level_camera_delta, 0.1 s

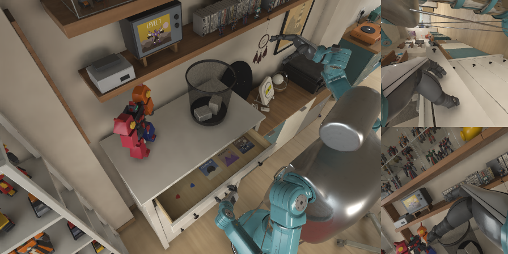R 341 559 813, -96 17 -22, -26 -26 93, 96, tips 15 -12 123, 21 106 124, 4 106 125. L 153 1182 481, -37 70 62, -84 4 -54, 71, tips 17 -4 125, 21 -90 126, 5 -89 125. Camera 2181, -1 79 61, 100 1 0

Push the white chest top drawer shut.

R499500501500500500500 L482500525500500500499t498499500i500500500m499500500
